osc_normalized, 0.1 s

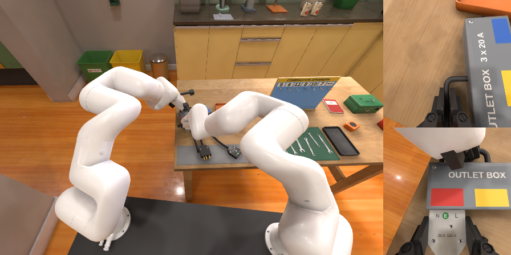R 584 85 31, 44 24 -87, 46 -89 0, 54. L 718 118 36, 28 -44 -85, -90 -44 -7, 8. Camera -26 8 761, 63 6 -78, 10 -100 0

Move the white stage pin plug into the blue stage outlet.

[-0.035, -0.024, -0.005, -0.008, 0.017, 0.000, 0.00, 0.000, 0.000, 0.000, 0.000, 0.000, 0.000, 0.99]
